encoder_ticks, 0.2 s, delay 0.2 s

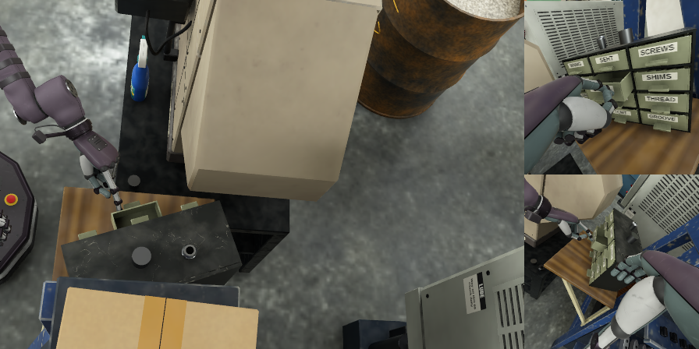R joints 1 -25 12 85 -18 85 1, 335 -357 304, 0 0 -100, 100 0 0, 114, tips 15 -24 137, 21 109 141, 4 109 141, -13 110 136, -28 111 118. L joints -33 22 11 104 -47 7 55, 569 -211 116, 10 -54 -84, -83 42 -37, 0, tips 34 -89 105, 29 -118 140, 5 -31 67, -8 -30 61, -21 -30 56. Torso joints 518. Camera 629 -716 1606, 21 36 -91, 97 1 23
2063,1760,2188,3018,1847,3013,2056,114,15,-24,137,21,109,141,4,109,141,-13,110,136,-28,111,118,1670,2303,2174,3230,1516,2126,2679,0,34,-89,105,29,-118,140,5,-31,67,-8,-30,61,-21,-30,56,518

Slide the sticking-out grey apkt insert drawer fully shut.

2063,1760,2188,3018,1847,3013,2056,114,15,-24,137,21,109,141,4,109,141,-13,110,136,-28,111,118,1620,2369,2141,3152,1506,2139,2702,0,34,-89,105,30,-118,140,5,-31,67,-8,-30,61,-21,-30,57,518
